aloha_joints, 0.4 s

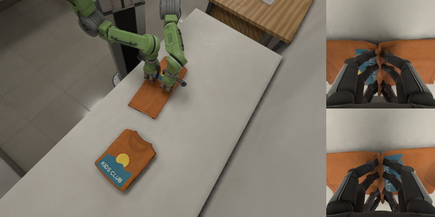R joints -35 -21 24 97 139 119 57, 339 -23 846, 6 3 -100, -46 89 0, 3, tips 18 -9 146, 18 10 146, -18 10 147, -18 -9 148. L joints -24 -7 37 65 142 121 -80, 432 24 845, -6 -3 -100, 45 -89 0, 3, tips 18 4 147, 18 -15 146, -18 -9 148, -18 8 147. Torso joints 813. Base. Camera 776 -266 1622, -28 24 -93, 49 87 8
[-0.424, -0.120, 0.647, 1.131, 2.477, 2.104, -1.394, 0.03, 0.018, 0.004, 0.147, 0.018, -0.015, 0.146, -0.018, -0.009, 0.148, -0.018, 0.008, 0.147, -0.602, -0.359, 0.421, 1.694, 2.428, 2.078, 0.988, 0.02, 0.018, -0.009, 0.146, 0.018, 0.010, 0.146, -0.018, 0.010, 0.147, -0.018, -0.009, 0.148, 0.813, 0.000, 0.000, 0.000]

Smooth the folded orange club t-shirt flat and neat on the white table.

[-0.424, -0.119, 0.646, 1.130, 2.477, 2.103, -1.393, 0.45, 0.018, 0.038, 0.146, 0.018, -0.041, 0.146, -0.018, -0.041, 0.147, -0.018, 0.041, 0.146, -0.602, -0.359, 0.421, 1.693, 2.428, 2.077, 0.989, 0.45, 0.018, -0.038, 0.147, 0.018, 0.041, 0.147, -0.018, 0.041, 0.147, -0.018, -0.041, 0.146, 0.813, 0.000, 0.000, 0.000]
